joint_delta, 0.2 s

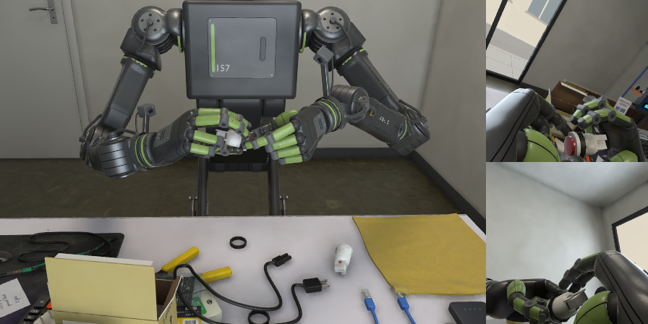R joints 28 23 -24 95 -52 42 135, 496 -17 241, 0 98 -22, 54 19 82, 42, tips 15 18 124, 24 75 125, 6 76 125, -10 41 64, -22 40 56. L joints 35 35 -38 117 49 -37 79, 495 2 238, 6 -95 -29, -99 -2 -12, 15, tips 14 -25 124, 15 -66 125, 7 -45 63, -10 -43 56, -22 -42 51. Torso joints 355. Camera 1144 -31 499, -91 3 -42, 3 100 1

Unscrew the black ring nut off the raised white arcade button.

R499499500502499496502501t500500500i500500500m500500500r500500502l501500501 L499498502500497500503486t502475492i504524491r500500500l500500500
